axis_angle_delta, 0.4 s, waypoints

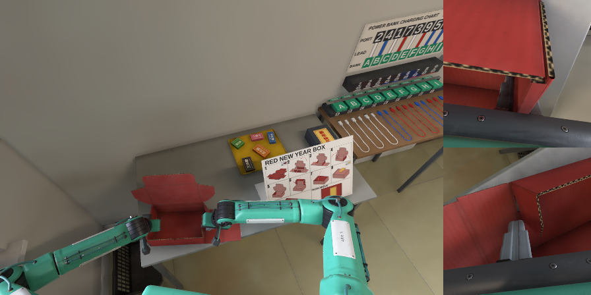R 489 22 856, 13 39 -91, 9 91 40, 0. L 555 271 822, 44 -3 -90, 9 100 1, 9. Base. Camera 101 -42 1872, 63 -3 -78, -12 -99 -5

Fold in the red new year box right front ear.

right position: 3.7 -4.7 -0.5; rotation: 0.45 -0.80 -0.40 21.9
left position: -0.1 -0.1 -0.7; rotation: -0.13 -0.99 -0.02 0.7; gripper: 0.5
base: 0.0 0.0 0.0
